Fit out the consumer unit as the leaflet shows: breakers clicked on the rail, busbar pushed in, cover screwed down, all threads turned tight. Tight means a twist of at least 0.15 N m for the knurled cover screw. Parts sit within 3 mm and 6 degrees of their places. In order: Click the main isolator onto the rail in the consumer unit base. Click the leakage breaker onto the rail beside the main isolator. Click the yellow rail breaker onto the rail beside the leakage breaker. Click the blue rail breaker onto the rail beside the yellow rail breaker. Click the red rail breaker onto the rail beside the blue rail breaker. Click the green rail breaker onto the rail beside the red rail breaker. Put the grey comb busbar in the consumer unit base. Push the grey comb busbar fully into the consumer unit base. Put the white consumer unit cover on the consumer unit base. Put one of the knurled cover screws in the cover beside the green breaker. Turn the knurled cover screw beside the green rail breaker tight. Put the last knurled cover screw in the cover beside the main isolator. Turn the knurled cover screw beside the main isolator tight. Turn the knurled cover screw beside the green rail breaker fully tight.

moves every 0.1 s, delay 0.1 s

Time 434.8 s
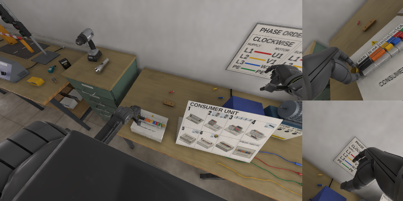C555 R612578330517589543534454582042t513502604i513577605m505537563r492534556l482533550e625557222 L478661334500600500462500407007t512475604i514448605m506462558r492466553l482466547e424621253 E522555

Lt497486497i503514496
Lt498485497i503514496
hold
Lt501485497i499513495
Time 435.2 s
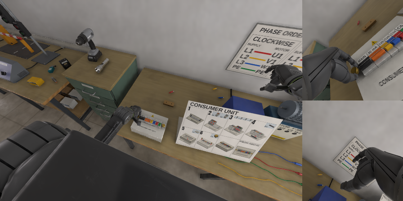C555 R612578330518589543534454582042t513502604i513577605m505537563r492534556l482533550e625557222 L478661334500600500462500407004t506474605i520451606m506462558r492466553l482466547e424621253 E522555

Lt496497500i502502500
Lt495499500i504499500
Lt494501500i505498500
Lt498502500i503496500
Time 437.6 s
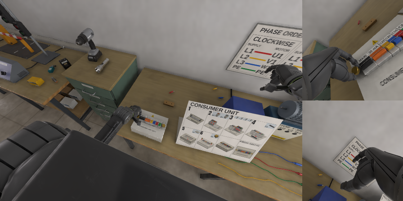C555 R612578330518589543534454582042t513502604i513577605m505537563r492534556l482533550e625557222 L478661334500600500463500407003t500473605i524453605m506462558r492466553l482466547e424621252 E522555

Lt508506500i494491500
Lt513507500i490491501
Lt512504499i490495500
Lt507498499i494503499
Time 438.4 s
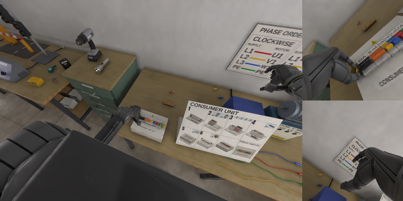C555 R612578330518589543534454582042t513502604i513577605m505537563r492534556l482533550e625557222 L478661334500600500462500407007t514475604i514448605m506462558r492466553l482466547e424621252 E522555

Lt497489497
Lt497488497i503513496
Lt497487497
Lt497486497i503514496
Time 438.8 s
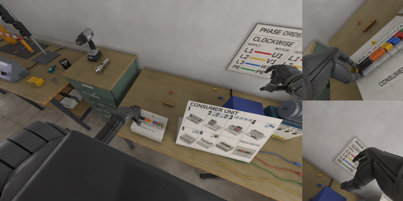C555 R612578330518589543534454582042t513502604i513577605m505537563r492534556l482533550e625557222 L478661334500600500462500407007t510475605i516449606m506462558r492466553l482466547e424621253 E522555

Lt498485497i502514496
hold
Lt501485497i500514495
Lt496497500i503502500
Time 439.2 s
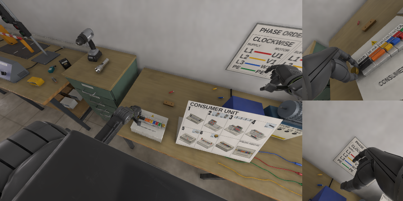C555 R612578330518589543534454582042t513502604i513577605m505537563r492534556l482533550e625557222 L478661334500600500462500407004t505473605i520452606m506462558r492466553l482466547e424621253 E522555

Lt495500500i505499500
Lt494501499i505498500
Lt499503499i502495499
Lt505506500i496492500
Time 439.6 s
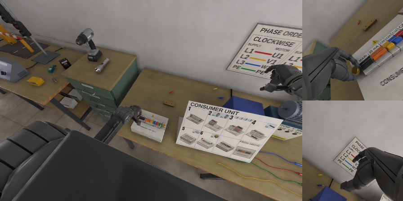C555 R612578330518589543534454582042t513502604i513577605m505537563r492534556l482533550e626557222 L478661334500600500463500407003t500474604i524453605m506462558r492466553l482466547e424621252 E522555

Lt511507500i491491501
Lt513505500i489493501
Lt509500499i492500500
Lt504493499i497507499
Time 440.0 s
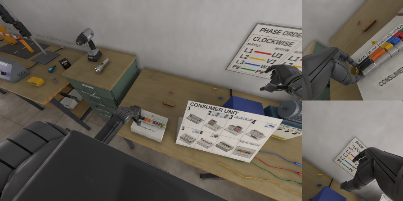C555 R612578330517589543534454582042t513502604i513577605m505537563r492534556l482533550e625557222 L478661334500600500462500407014t512480605i514444606m506462558r492466553l482466547e424621253 E522555

Lt501487497i501513497
Lt501486497i502514496
Lt498489497i502513496
Lt497489497
Lt497488497i503513496
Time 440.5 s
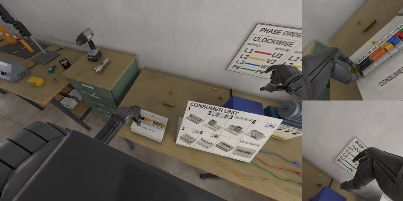C555 R612578330517589543534454582042t513502604i513577605m505537563r492534556l482533550e625557222 L478661334500600500462500407007t513475604i513448605m506462558r492466553l482466547e424621253 E522555

Lt497487497i504514496
Li504514496
Lt498486497i503514496
Lt499485497i501514495
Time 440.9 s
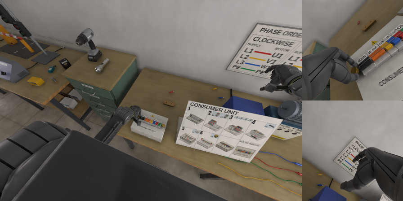C555 R612578330518589543534454582042t513502604i513577605m505537563r492534556l482533550e625557222 L478661334500600500462500407006t508474604i519450606m506462558r492466553l482466547e424621253 E522555

hold
Lt502485497i498513495
Lt496499500i504500500
Lt494501500i505498500
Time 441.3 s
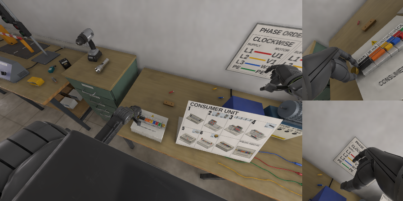C555 R612578330518589543534454582042t513502604i513577605m505537563r492534556l482533550e625557222 L478661334500600500462500407002t504472605i522452605m506462558r492466553l482466547e424621253 E522555

Lt496502500i504497500
Lt502505499i499494500
Lt509507500i493491501
Lt513506500i489491501
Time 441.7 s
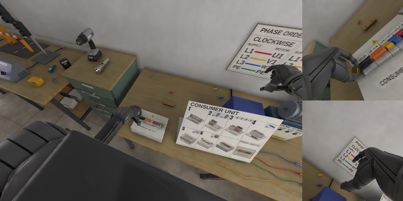C555 R612578330518589543534454582042t513502604i513577605m505537563r492534556l482533550e625557222 L478661334500600500462500407006t502475604i523450605m506462558r492466553l482466547e424621252 E522555

Lt511502500i491497500
Lt506496499i495504499
Lt502489498i500511498
Lt501486497i502514497
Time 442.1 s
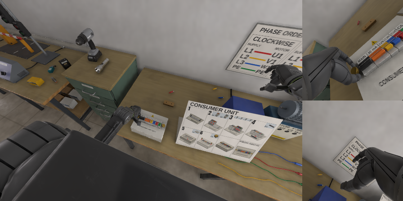C555 R612578330518589543534454582042t513502604i513577605m505537563r492534556l482533550e625557222 L478661334500600500462500407010t514477604i513446605m506462558r492466553l482466547e424621253 E522555

Lt498488497i502513496
Lt497489497i502513496
Li502513496
Lt497488497i503513496
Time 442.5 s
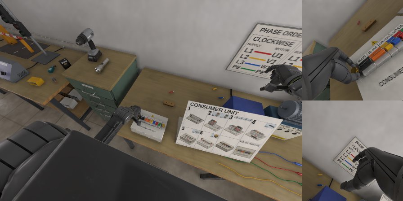C555 R612578330517589543534454582042t513502604i513577605m505537563r492534556l482533550e625557222 L478661334500600500462500407007t512475604i514448605m506462558r492466553l482466547e424621253 E522555

Lt497487497i503514496
Lt498486497i503514496
Lt499485497
Lt500485497i501514495
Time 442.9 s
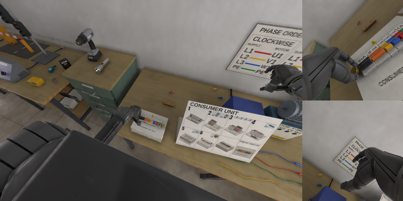C555 R612578330518589543534454582042t513502604i513577605m505537563r492534556l482533550e625557222 L478661334500600500462500407005t507474605i519450606m506462558r492466553l482466547e424621253 E522555

hold
Lt496498500i503501500
Lt494500500i504498500
Lt494501500i504497500
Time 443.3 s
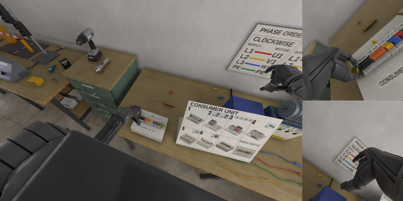C555 R612578330518589543534454582042t513502604i513577605m505537563r492534556l482533550e625557222 L478661334500600500463500407003t504473605i523452605m506462558r492466553l482466547e424621253 E522555

Lt499504499i501495500
Lt507506500i496492501
Lt512507500i490491501
Lt513505500i490493501
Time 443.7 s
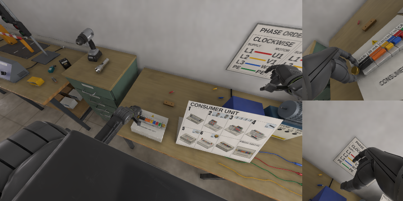C555 R612578330518589543534454582042t513502604i513577605m505537563r492534556l482533550e625557222 L478661334500600500462500407009t504477605i522448605m506462558r492466553l482466547e424621253 E522555

Lt508499499i493501499
Lt504491498i498509498
Lt501486497i501514497
Lt498487498i502514497
